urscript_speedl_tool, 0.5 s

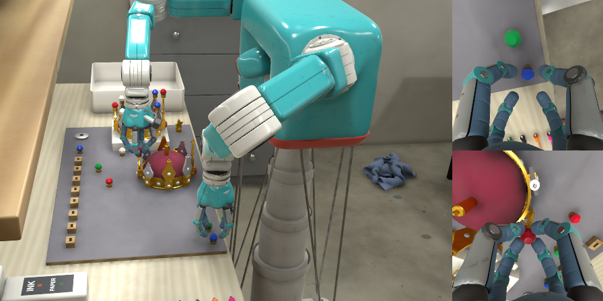R -197 719 1409, 1 100 -1, -100 1 8, 16, tips 0 -14 123, 15 0 123, 0 16 123, -15 0 123. L 11 766 1121, 0 100 0, 76 0 65, 39, tips 0 26 123, 26 0 123, 0 -26 123, -26 0 123. Base. Camera 819, 2 45 89, 100 -5 0

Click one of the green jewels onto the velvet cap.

speedl(in_tool([-0.016, 0.015, -0.038, 0.00, 0.00, 0.01]), a=5) # right
rq_move(175) # right
set_thumb([0.000, -0.026, 0.001]) # right
set_index([0.023, 0.000, 0.001]) # right
set_middle([0.000, 0.022, 0.000]) # right
set_ring([-0.024, 0.000, 0.001]) # right
speedl(in_tool([0.000, 0.000, 0.000, 0.00, 0.00, 0.00]), a=5) # left
rq_move(176) # left
set_thumb([0.000, 0.000, 0.000]) # left
set_index([0.000, 0.000, 0.000]) # left
set_middle([0.000, 0.000, 0.000]) # left
set_ring([0.000, 0.000, 0.000]) # left
set_base([0.000, 0.000, 0.000])
